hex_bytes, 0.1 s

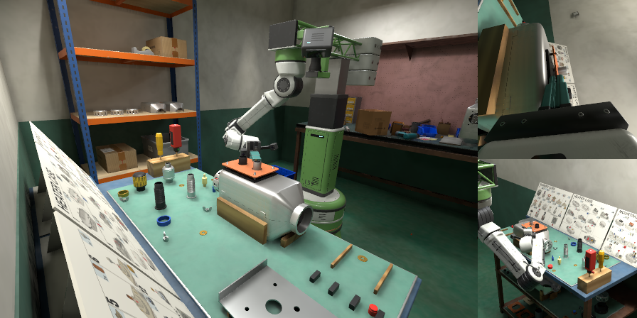R 63 235 719, 6 0 -100, 0 -100 0, 2. Base. Camera 407, 1 30 95, 100 -2 0

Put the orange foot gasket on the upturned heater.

800800800800800800DBD800800800
